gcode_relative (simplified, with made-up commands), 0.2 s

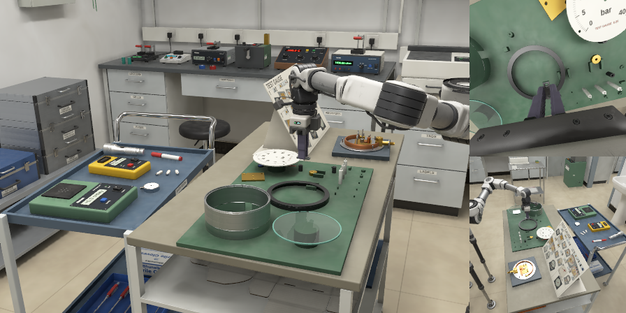R 654 60 135, -1 1 -100, -7 -100 0, 11. Base. Camera 342 1399 632, 34 -87 -35, -93 -36 -2

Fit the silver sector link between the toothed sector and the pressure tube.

G91 G1 X-10.2 Y-45.3 Z0.0 A-0.2 B0.0 C-1.4 S0.0
